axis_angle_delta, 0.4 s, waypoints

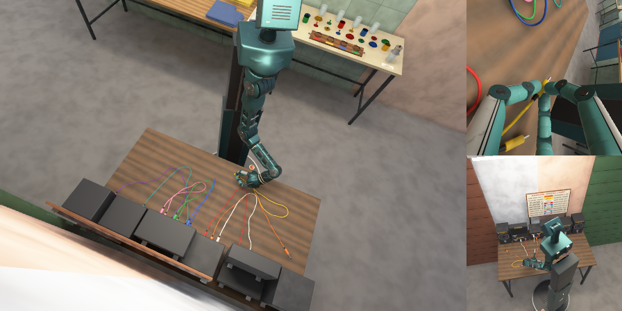R 247 -26 58, -47 -68 -56, -87 26 41, 8, tips 0 -14 152, 8 5 150, -12 7 152. Base. Camera 807 -231 1374, -46 12 -88, 6 99 11

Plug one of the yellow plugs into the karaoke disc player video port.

position: 1.4 4.7 0.5; rotation: 0.00 0.00 -1.00 9.3; gripper: 0.0; thumb: 0.0 0.3 -0.1; index: 0.0 0.0 0.0; middle: 0.3 -0.2 -0.2
base: 0.0 0.0 0.0
